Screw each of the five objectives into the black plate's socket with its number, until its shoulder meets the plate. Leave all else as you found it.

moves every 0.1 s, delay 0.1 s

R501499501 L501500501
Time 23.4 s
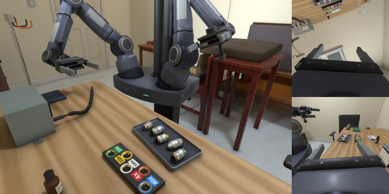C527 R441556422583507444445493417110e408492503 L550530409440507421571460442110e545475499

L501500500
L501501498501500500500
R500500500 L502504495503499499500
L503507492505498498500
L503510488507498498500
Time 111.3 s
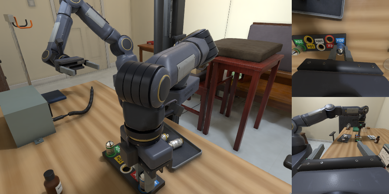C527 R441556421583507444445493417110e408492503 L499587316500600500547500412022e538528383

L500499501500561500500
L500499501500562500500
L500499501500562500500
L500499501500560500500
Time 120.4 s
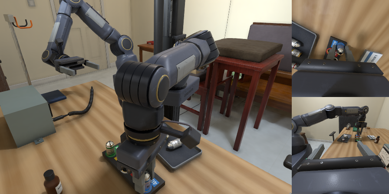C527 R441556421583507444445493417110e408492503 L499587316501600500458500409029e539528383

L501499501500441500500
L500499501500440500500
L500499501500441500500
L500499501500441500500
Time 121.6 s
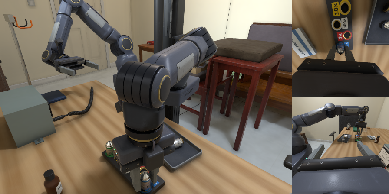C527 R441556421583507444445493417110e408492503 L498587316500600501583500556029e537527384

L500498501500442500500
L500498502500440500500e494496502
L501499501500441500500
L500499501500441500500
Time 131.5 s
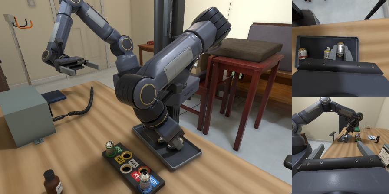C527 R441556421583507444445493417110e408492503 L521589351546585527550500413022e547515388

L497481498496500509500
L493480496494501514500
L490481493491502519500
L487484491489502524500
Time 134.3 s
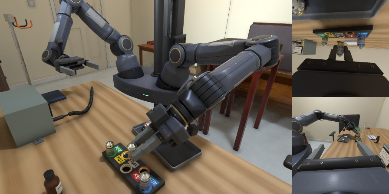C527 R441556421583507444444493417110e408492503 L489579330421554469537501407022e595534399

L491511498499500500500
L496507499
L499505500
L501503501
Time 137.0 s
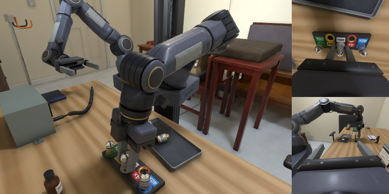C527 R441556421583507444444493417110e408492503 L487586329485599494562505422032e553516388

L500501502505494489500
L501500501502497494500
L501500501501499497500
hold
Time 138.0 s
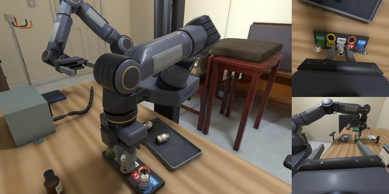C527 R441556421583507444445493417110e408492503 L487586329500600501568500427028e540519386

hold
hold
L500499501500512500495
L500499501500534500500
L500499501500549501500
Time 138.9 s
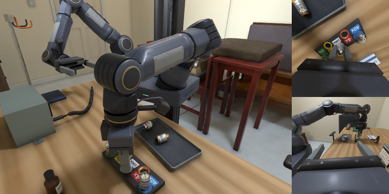C527 R441556421583507444445493417110e408492503 L487586329500600500493500400022e541522385

L500499502500556500500
L500499502500555500500
L500499502500556500500
L500499502500555500500
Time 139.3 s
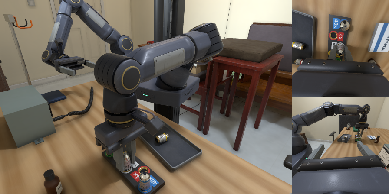C527 R441556421583507444445493417110e408492503 L487586329500600500423500437022e542524385

L500499502500555500500
L500499502500555500500
L500499502500555500500
L500499502500543500510
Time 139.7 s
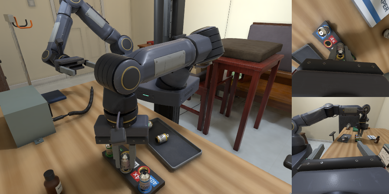C527 R441556421583507444445493417110e408492503 L487586329500600500401500513022e543526384

L500499502500521500507
hold
hold
hold
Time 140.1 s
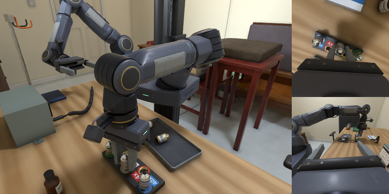C527 R441556421583507444445493417110e408492503 L487586329500600500413500550029e543527383

hold
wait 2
L501499501500475500500e497496501
L501499501500451500500
L500499501500441500500
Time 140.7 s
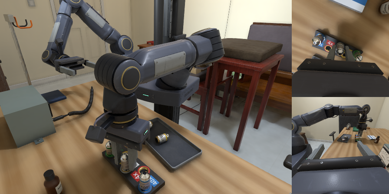C527 R441556421583507444445493417110e408492503 L487587329500600500407500537029e543526384

L500499501500438500500
L500499501500439500500
L501499500500438500500
L501499501500439500500
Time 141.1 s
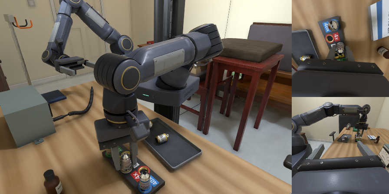C527 R441556421583507444445493417110e408492503 L487587329500600500412500452029e542524384

L501499501499440500500
L500499501499440500500
L500499501500440500500
L500499501500438501500
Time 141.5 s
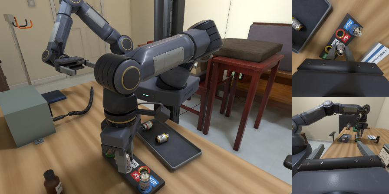C527 R441556421583507444445493417110e408492503 L487587329501600500481500402029e541522385

L501499501500438500500
L500499501500438500500
L500499501500440500500e493493504
L500499501500439500500
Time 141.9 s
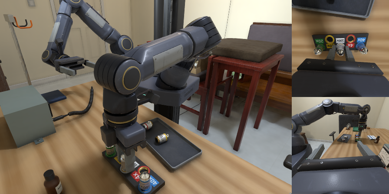C527 R441556421583507444445493417110e408492503 L487587329500600501566500425029e540520386

L501498501500439500500
L500499501500439500500
L501499501500440500500
L500499501500439500500
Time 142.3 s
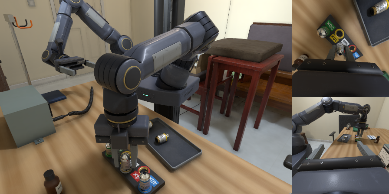C527 R441556421583507444445493417110e408492503 L487587329500600501600500503029e538517388

L500499501500440500500
L500499501500439500500
L501499501500440500500
L500499501500440500500
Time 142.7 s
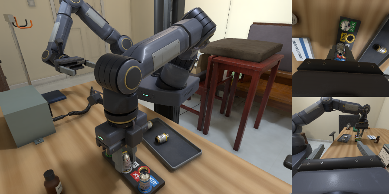C527 R441556421583507444445493417110e408492503 L487587329500600500559500581029e536515389

L500499501500438500500
L501499500500440500500
L501499501500444500490
L500499501500463500500
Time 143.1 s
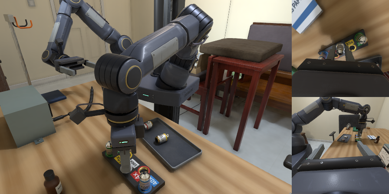C527 R441556421583507444445493417110e408492503 L487587329500600500475500597029e534512390

hold
L500499500500498500500
hold
hold
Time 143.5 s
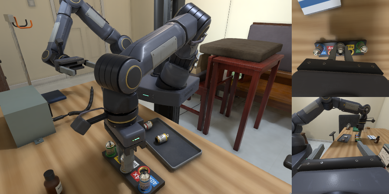C527 R441556421583507444445493417110e408492503 L487587329500600500445500584023e533512391

L500499501500504500495
L500499501500525500500
L500499501500548500500
L500499501500560500500e502504498
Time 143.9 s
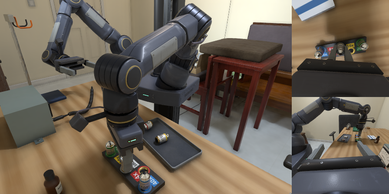C527 R441556421583507444445493417110e408492503 L487587329500600500467500594022e533512391

L500499502500560500500
L500499502500562500500
L500499502500561500500
L500499502500560500500
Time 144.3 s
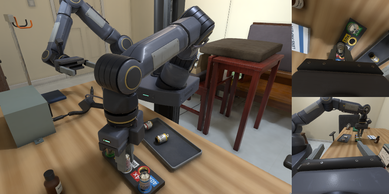C527 R441556421583507444445493417110e408492503 L487587329500600500553500585022e535514389

L500499502500562500500
L500499502500561500500
L500499502500562500500
L500499502500562500500
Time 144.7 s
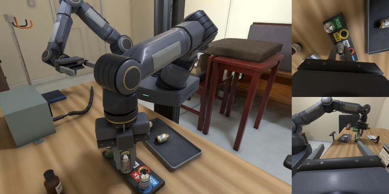C527 R441556421583507444445493417110e408492503 L487587329500600500599500511022e537516388

L500499502500561500500
L500499502500561500500
L500499502500561500500
L500499502500560500500
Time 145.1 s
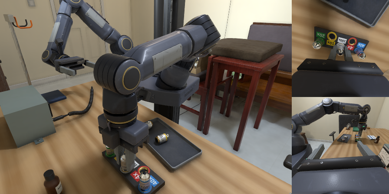C527 R441556421583507444445493417110e408492503 L487587329500600500571500430022e539519387

L500499502500562500500
L501499502500561500500
L501499502500562500500
L501499502500561500500
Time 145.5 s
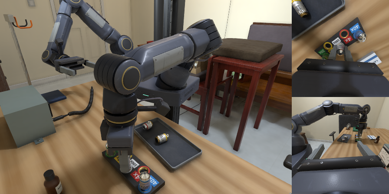C527 R441556421583507444445493417110e408492503 L487587329500600500490500400022e541521385

L500499502500562500500
L500499501500561500500
L500499501500560500500
L500499501500561500500
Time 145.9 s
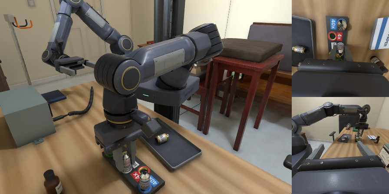C527 R441556421583507444445493417110e408492503 L487587329500600500416500446022e542524384

L501499501500562500500
L500499501500561500500
L500499501500556500510
L500499501500536500507
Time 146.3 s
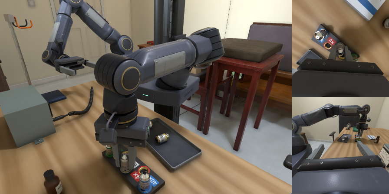C527 R441556421583507444445493417110e408492503 L487587329500600500405500532022e543526384

hold
hold
hold
hold
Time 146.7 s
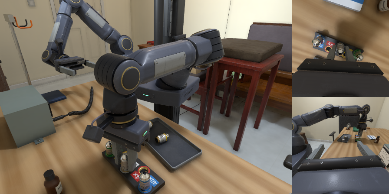C527 R441556421583507444445493417110e408492503 L487587329500600500414500551029e543527383

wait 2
L501499501500475500500
L501499501500451500500e497493503
L500499501500441500500
L500498501500439500500
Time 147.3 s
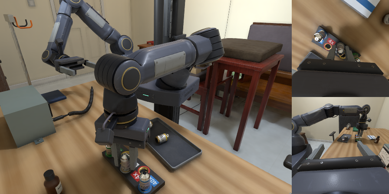C527 R441556421583507444445493417110e408492503 L487587329500600500402500519029e543526384

L501499501499438500500
L501499501499439500500
L500499501500439501500
L500498501500438501500
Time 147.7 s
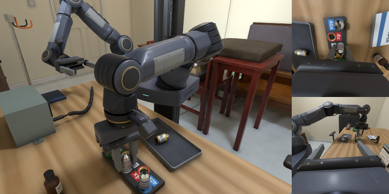C527 R441556421583507444445493417110e408492503 L487587329501600500423500436029e542523385

L500499501500439500500
L500499501500440500500
L501499501500438500500
L501499501500438500500
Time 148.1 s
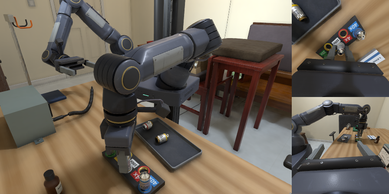C527 R441556421583507444445493417110e408492503 L487587329500600500503500400029e541521386

L500499501500438500500
L500499501500438500500
L500499501500440500500
L501499501500439500500
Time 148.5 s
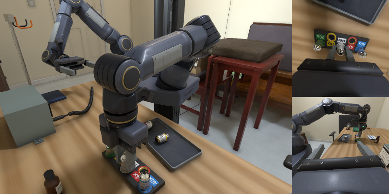C527 R441556421583507444445493417110e408492503 L487587329500600501580500440029e539519387

L500498501499439500500
L500499501499438500500
L500499501500439500500
L501499501500439500500e492494503
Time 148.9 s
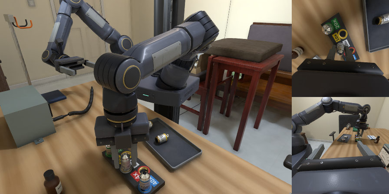C527 R441556421583507444445493417110e408492503 L487587329500600500597500525029e538517388

L500498501500438500500
L500499501500438501500
L501499500500438501500
L501499501500438500500
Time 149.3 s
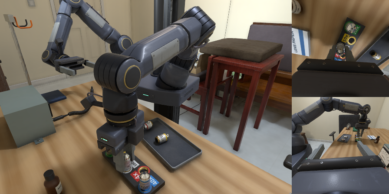C527 R441556421583507444445493417110e408492503 L487586329500600500541500591029e536514389

L500499501500438500500
L500499501500444500490
L500499501500463500500
L500499501500486500500
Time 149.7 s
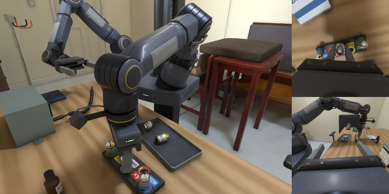C527 R441556421583507444445493417110e408492503 L487587329500600500456500590029e533512391

hold
hold
L500499501
L500499501500504500500
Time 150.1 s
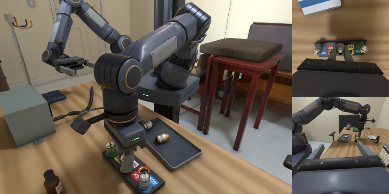C527 R441556421583507444445493417110e408492503 L487586329500600500445500584023e533512391

L500499501500525500495
L500499501500548500500
L500499501500559500500
L500499501500560500500
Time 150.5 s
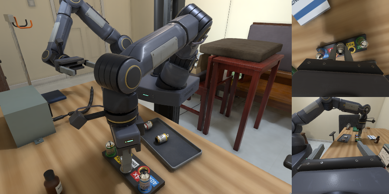C527 R441556421583507444445493417110e408492503 L487586329500600500478500598023e534513390

L500499501500562500500
L500499501500562500500e502505498
L500499502500561500500
L500499502500561500500
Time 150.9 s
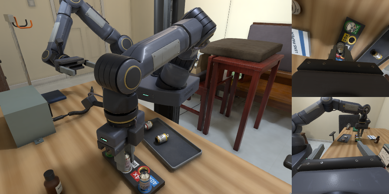C527 R441556421583507444445493417110e408492503 L487587329500600500562500578023e536515389

L500499502500561500500
L500499502500562500500
L500499502500562500500
L500499502500561500500
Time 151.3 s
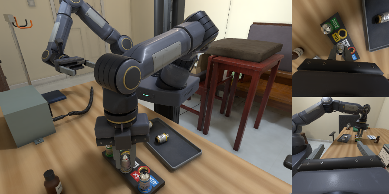C527 R441556421583507444445493417110e408492503 L487587329500600500600500500023e538517387

L500499502500561500500
L500499502500561500500
L501499501500561500500
L501499501500562500500
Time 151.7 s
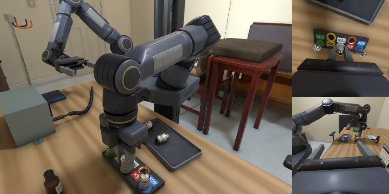C527 R441556421583507444445493417110e408492503 L487587329500600500563500423023e540520386

L501499501500562500500
L500499501500562500500
L500499501500562500500
L500499501500562500500
